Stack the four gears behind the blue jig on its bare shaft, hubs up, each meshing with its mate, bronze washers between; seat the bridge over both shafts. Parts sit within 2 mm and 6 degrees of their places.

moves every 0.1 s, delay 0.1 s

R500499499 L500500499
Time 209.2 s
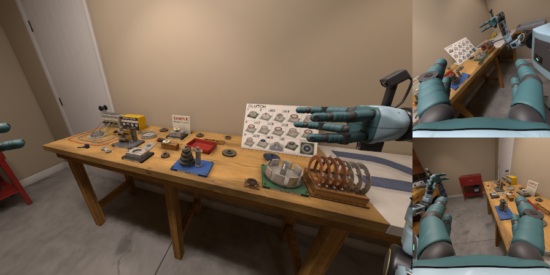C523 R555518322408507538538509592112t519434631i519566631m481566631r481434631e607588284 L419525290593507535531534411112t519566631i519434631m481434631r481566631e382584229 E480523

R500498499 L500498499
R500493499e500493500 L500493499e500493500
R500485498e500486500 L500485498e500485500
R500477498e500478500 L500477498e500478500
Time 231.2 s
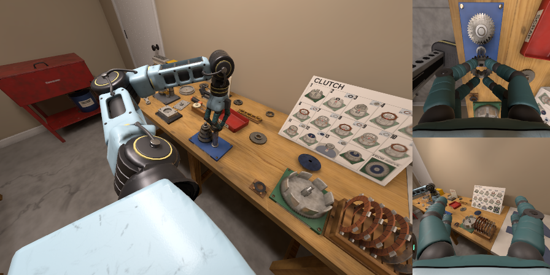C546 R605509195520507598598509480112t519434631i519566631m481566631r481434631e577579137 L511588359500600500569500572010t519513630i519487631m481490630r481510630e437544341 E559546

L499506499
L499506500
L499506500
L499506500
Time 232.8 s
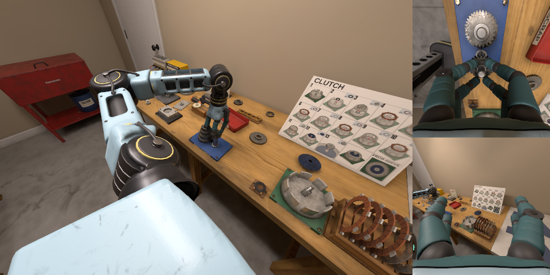C546 R605509195520507598598509480112t519434631i519566631m481566631r481434631e578579137 L511598359500600500569500572010t519513630i519487630m481490630r481510630e437544341 E559546

L499506499
L499506499
L499506499
L499506499
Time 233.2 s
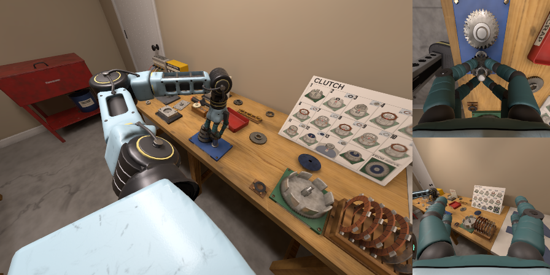C546 R605509195520507598598509480112t519434631i519566631m481566631r481434631e577579137 L511600359500600501569499572010t519513630i519487630m481490630r481510630e436544341 E559546

L499506499
L499506499
L499506499
L499506499
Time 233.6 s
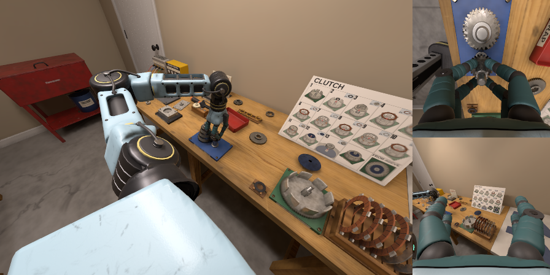C546 R605509195520507598598509480112t519434631i519566631m481566631r481434631e577579137 L511603359500600501569499572010t519513630i519487630m481490630r481510630e436544341 E559546

L499506499
L499506499
L499506499
L499506499
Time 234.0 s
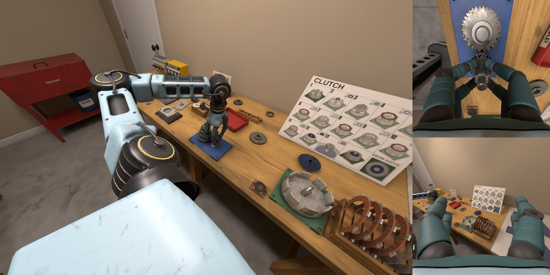C546 R605509195520507598598509480112t519434631i519566631m481566631r481434631e577579137 L511605359500600501569499572010t519513630i519487630m481490630r481510630e436544341 E559546

L499506499
L499506499
L499507499
L499507499
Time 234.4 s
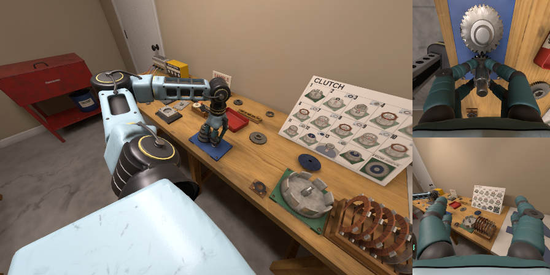C546 R605509195520507598598509480112t519434631i519566631m481566631r481434631e577579137 L511607359500600501569499572010t519513630i519487630m481490630r481510630e436544341 E559546

L499506499
L499506499
L499506499
L499506499
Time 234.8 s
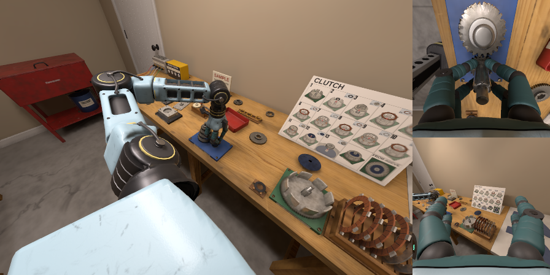C546 R605509195520507598598509480112t519434631i519566631m481566631r481434631e577579137 L511610359500600501569499572010t519513630i519487630m481490630r481510630e437544341 E559546

L499506499
L499506499
L499506499
L499505499
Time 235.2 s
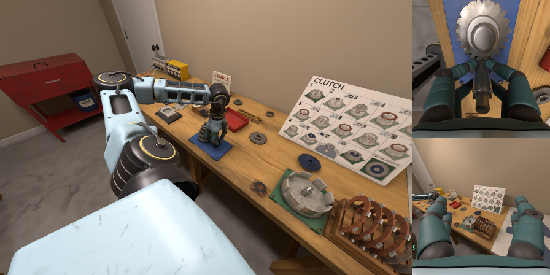C546 R605509195520507598598509480112t519434631i519566631m481566631r481434631e577579137 L511612359500600501569499572010t519513630i519487630m481490630r481510630e437545341 E559546

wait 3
Li500518492
Lt499494497i500512495m500508496r500490495
Lt499502500i500501499m500497500r500502499
L499498499t499507501i500492501m500489502r500510501
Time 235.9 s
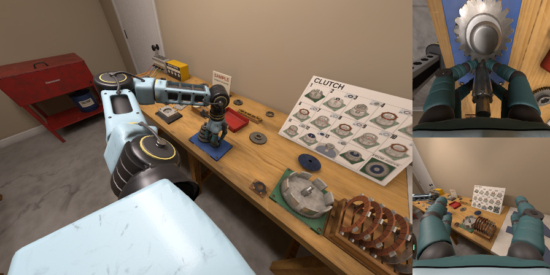C546 R605509195520507598598509480112t519434631i519566631m481566631r481434631e577579137 L511613359500600501569499572011t519514630i519487630m481491630r481511630e437545341 E559546

L499492500t499508501i500491501m500487502r500512501
L500483500t500508501i500490501
L500470500t500503500i500495500r500505500
L499459499i500498500m500498500r500501500
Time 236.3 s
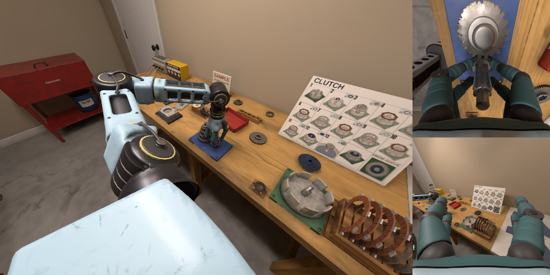C546 R605509195520507598598509480112t519434631i519566631m481566631r481434631e577579137 L511610359500600501569499572027t519522631i519479631m481479631r481521631e437544341 E559546

L499450499
L498447500501501500500
L497451502503503500500
L496459505505506500500
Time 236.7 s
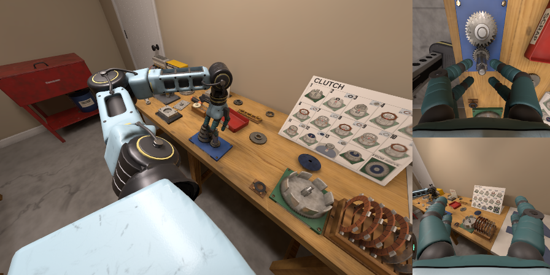C546 R605509195520507598598509480112t519434631i519566631m481566631r481434631e577579137 L511593359501600502570498572028t519522631i519478631m481478631r481522631e436543340 E559546

L493468509509509500500
L491476513512512499500
L489482517514514500500
L488486519515515500500
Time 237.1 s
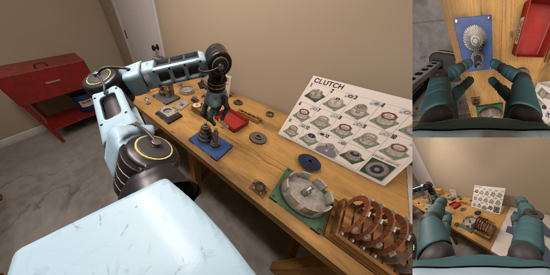C546 R605509195520507598598509480112t519434631i519566631m481566631r481434631e577579137 L509583362502599512577490563028t519522631i519478631m481478631r481521631e435542339 E559546

L487490521515515501500
L487493521515514501500e485493486
L487495521513512501500e486496487
L488496519511510501500e488496488
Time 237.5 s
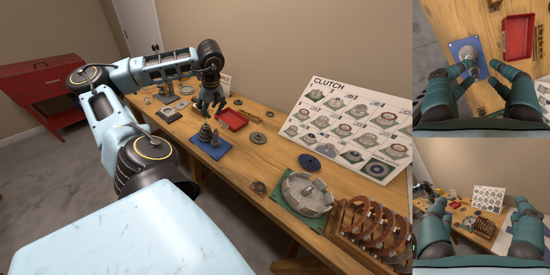C546 R605509195520507598598509480112t519434631i519566631m481566631r481434631e578579137 L505579370505596529587482546028t519522631i519478631m481478631r481521631e430539335 E559546

L490498516508507501500
L492499512506505501500
L495499507
hold
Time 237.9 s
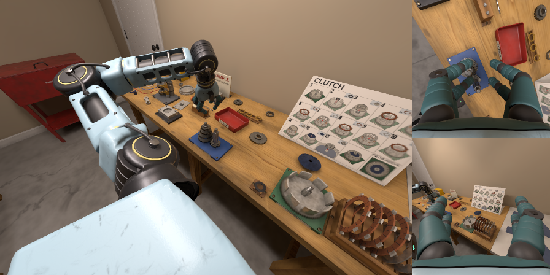C546 R605509195520507598598509480112t519434631i519566631m481566631r481434631e578579137 L502578376507593537591479537028t519522631i519478631m481478631r481521631e427538332 E559546

hold
hold
hold
B498503496
B494508489
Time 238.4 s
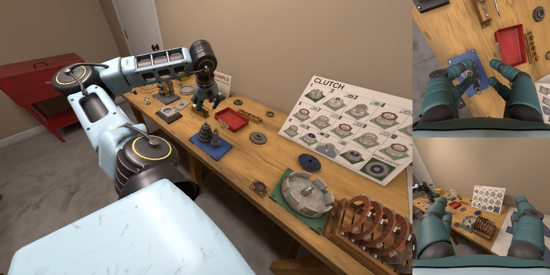C546 R605509195520507598598509480112t519434631i519566631m481566631r481434631e578579137 L502578376507592538591479536028t519522631i519478631m481478631r481521631e426537331 E559546

B488515481
B484521473
B480528465
L497501501 B476533458
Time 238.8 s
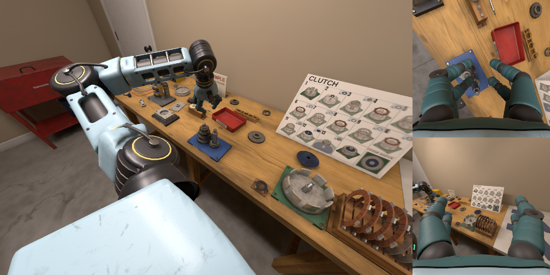C546 R604509195520507598598509480112t519434631i519566631m481566631r481434631e580579138 L501578376506592538591479536028t519522631i519478631m481478631r481521631e425537330 E559546

B473538452
B470543446
B467548440
B465551435
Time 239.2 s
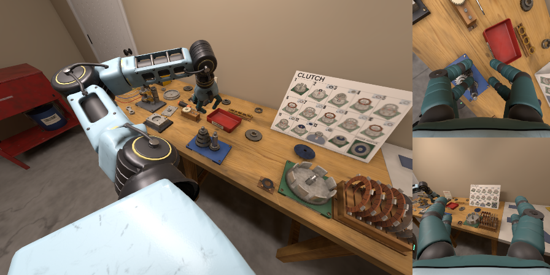C546 R605509195520507598598509480112t519434631i519566631m481566631r481434631e577579137 L501578376506592538591479536028t519522631i519478631m481478631r481521631e425537331 E559546

B463554431
B461557428
B460560426
B459561425
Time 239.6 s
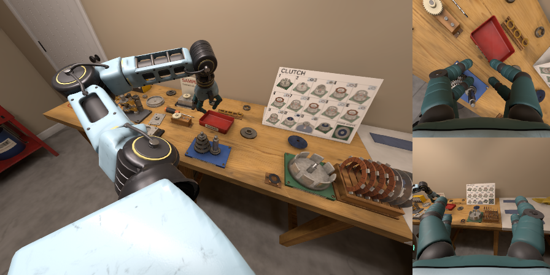C546 R605509195520507598598509480112t519434631i519566631m481566631r481434631e583579138 L502578377506592538591479536028t519522631i519478631m481478631r481521631e427537329 E559546

B459561424
B459560424
B460559425
B461558428
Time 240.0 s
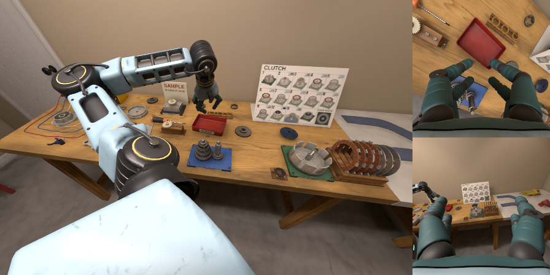C546 R605508195520507598598509480112t519434631i519566631m481566631r481434631e584579138 L502578376507592538591479536028t519522631i519478631m481478631r481521631e427537328 E559546

B463556431
B464552434
B467548439
B469544444
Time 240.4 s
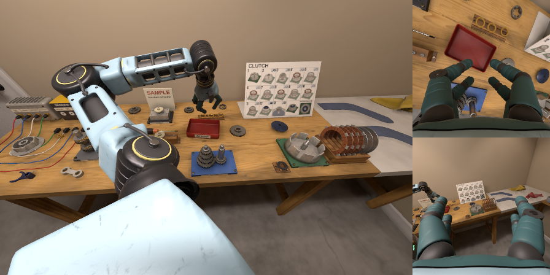C546 R605508195520507598598509480112t519434631i519566631m481566631r481434631e583579138 L502578376507592538591479536028t519522631i519478631m481478631r481521631e427537328 E559546

B472540450
B475534456
B480528464
B484522471
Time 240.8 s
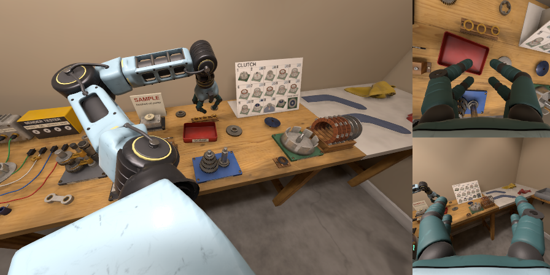C546 R605508195520507598598509480112t519434631i519566631m481566631r481434631e581579137 L502578376507592538591479536028t519522631i519478631m481478631r481521631e427537329 E559546

B488517479
B492511487
B496504494
hold
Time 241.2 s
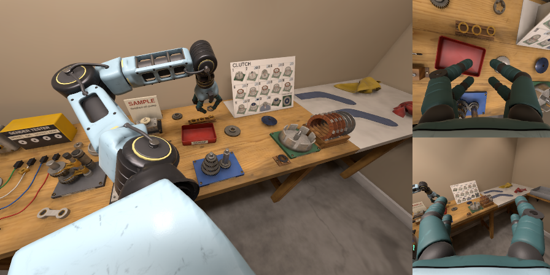C546 R605508195520507598598509480112t519434631i519566631m481566631r481434631e579579136 L502578376507592538591479536028t519522631i519478631m481478631r481521631e427537331 E559546

hold
hold
hold
hold
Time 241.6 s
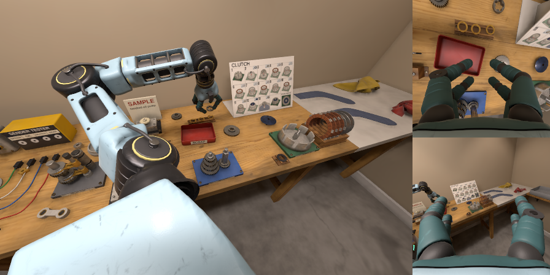C546 R605509195520507598598509480112t519434631i519566631m481566631r481434631e577579137 L502578376506592538591479536028t519522631i519478631m481478631r481521631e426537331 E559546

hold
hold
hold
L496500505502502501500
L491501511505504501500
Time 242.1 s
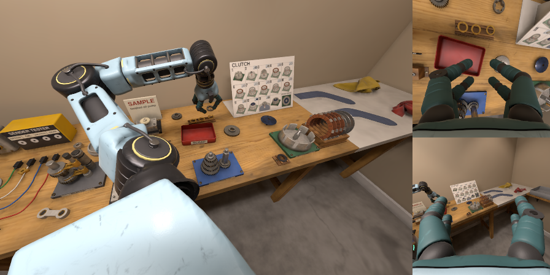C546 R605509195520507598598509480112t519434631i519566631m481566631r481434631e578579137 L502578376507592538591479536028t519522631i519478631m481478631r481521631e426537331 E559546

L486505518509507502500
L484509522513510503500
L483515524516513505500
L483521525517514506500
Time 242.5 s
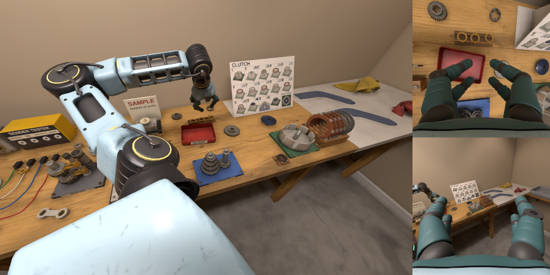C546 R605509195520507598598509480112t519434631i519566631m481566631r481434631e578579137 L498580382508589545594478528028t519522631i519478631m481478631r481521631e423536328 E559546

L484529523518514507500
L486535520518513507500
L490540513515511506500
L493540508512508505500
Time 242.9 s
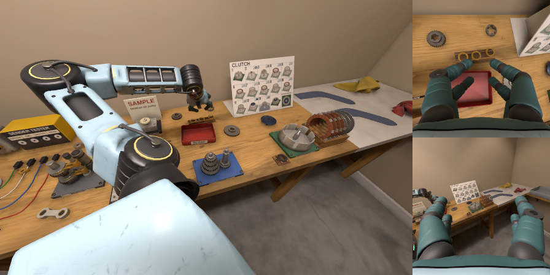C546 R605509195520507598598509480112t519434631i519566631m481566631r481434631e578579137 L493589391509579561598482508028t519522631i519478631m481478631r481521631e421533323 E559546

L496535503508506503500
L498526501505504502500
L499515500
hold
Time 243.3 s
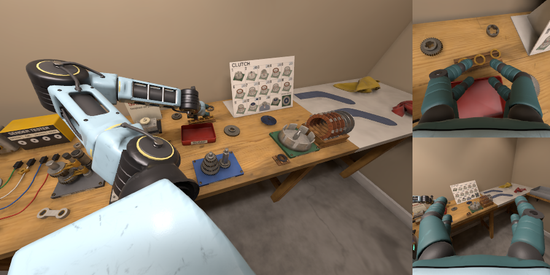C546 R605509195520507598598509480112t519434631i519566631m481566631r481434631e578579137 L491601393511572569599486498028t519522631i519478631m481478631r481521631e421533324 E559546

L499501499
hold
hold
L500501504497500501500
L500503509494499501500
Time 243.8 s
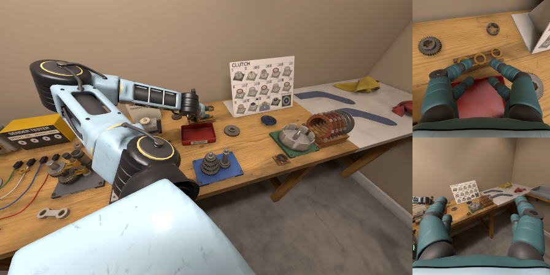C546 R605509195520507598598509480112t519434631i519566631m481566631r481434631e578579137 L491603393511571569599487497028t519522631i519478631m481478631r481521631e422533324 E559546

L501504514489499502500
L502505518485500502500
L503506519481500503500e515513520
L503507519478500503500e517517522
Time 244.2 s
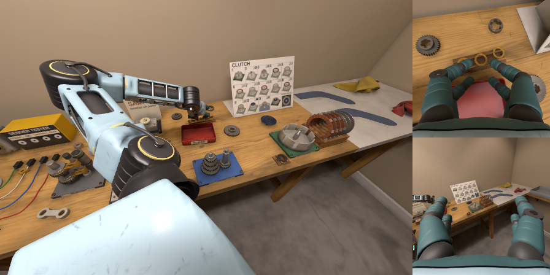C546 R605509195520507598598509480112t519434631i519566631m481566631r481434631e578579137 L492604397509579561599489499028t519522631i519478631m481478631r481521631e424534328 E559546

L503507518477500503500
L503508517476500503500
L502509515476500504500
L502510513477500504500
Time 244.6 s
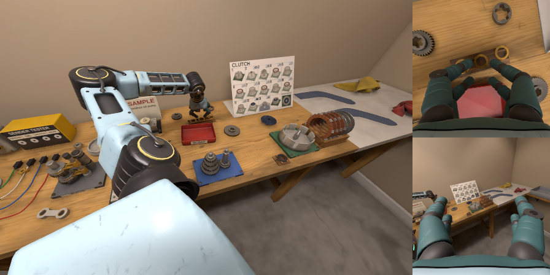C546 R605508195520507598598509480112t519434631i519566631m481566631r481434631e578579137 L492607404506592538600493502028t519522631i519478631m481478631r481521631e431540336 E559546

L502511511478500504500
L501512509480500503500
L501514506484500502500
L500516503488500502500
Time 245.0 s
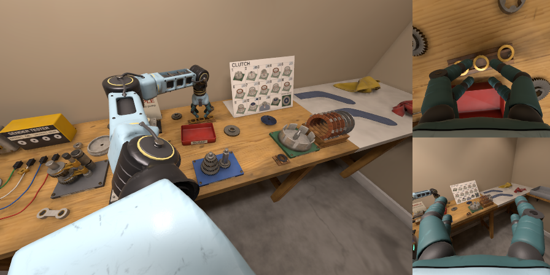C546 R605508195520507598598509480112t519434631i519566631m481566631r481434631e578579136 L493611407502599511600498503028t519522631i519478631m481478631r481521631e442549344 E559546

L499516501
L499515500
L499510500
L499505499500500500500
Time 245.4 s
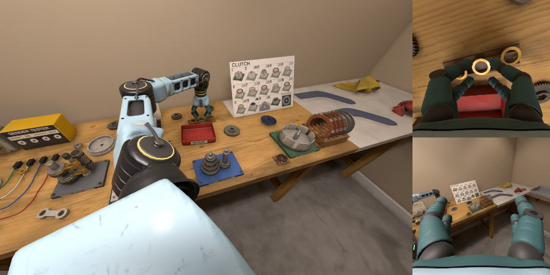C546 R605508195520507598598509480112t519434631i519566631m481566631r481434631e577579136 L493617408500600500600500503028t519522631i519478631m481478631r481521631e448553347 E559546

hold
hold
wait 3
L500500500t500495500i500505500m500505500r500496500
L500501501
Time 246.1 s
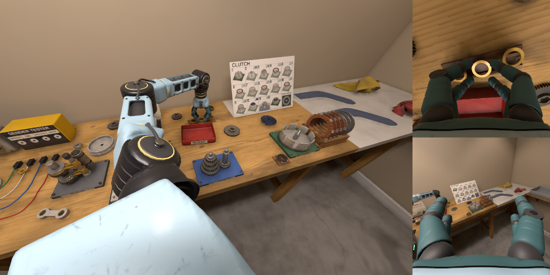C546 R605508195520507598598509480112t519434631i519566631m481566631r481434631e578579136 L493618408500600500600500503028t519522631i519478631m481478631r481521631e448554347 E559546

L500501501m500505500r500496500
Lt500495500i500505500m500505500r500496500
Li500505500m500505500r500496500
Lt500495500m500505500r500496500
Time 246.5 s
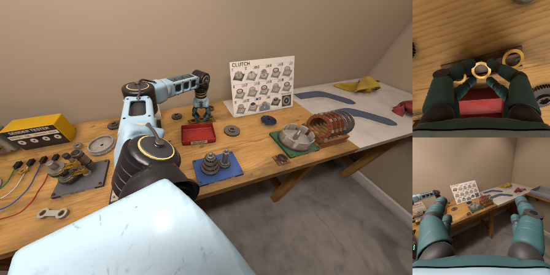C546 R605508195520507598598509480112t519434631i519566631m481566631r481434631e577579136 L493619409500600500600500503016t519515631i519484631m481484631r481517631e449554347 E559546

Lt500495500i500505500m500505500r500496500
Lt500495500i500505500m500505500r500496500
Lt500495500m500505500r500496500
Lt500501500i500500501m500501500r500496501
Lt500497499i500504499m500505498r500497499
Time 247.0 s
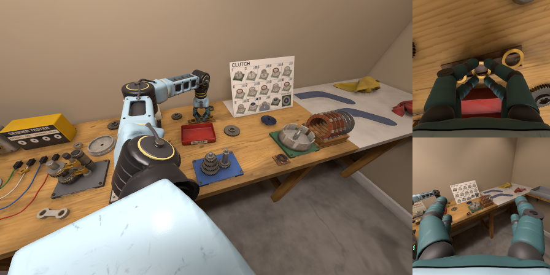C546 R605508195520507598598509480112t519434631i519566631m481566631r481434631e578579137 L493619409500600500600500503007t519511632i519488631m481488632r481512631e449554347 E559546

Lt500494497i500509496m500510495r500493496
Lt500490496i500514494m500515493r500488494
L499499499
L499492499t499491496i500512494m500513494r500488495
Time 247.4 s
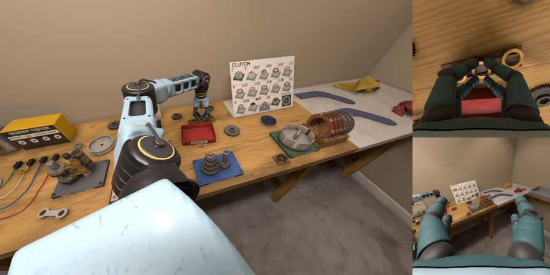C546 R605508195520507598598509480112t519434631i519566631m481566631r481434631e578579137 L493619409500600500600500503006t520511631i519489631m481489631r481513631e449554347 E559546

L500482499t499493497i500511495m500512495r500490496
L501468496500501499500i500509496m500510496r500491497
L502457492500503500500
L505448483500507500500i500510496m500511495r500490496
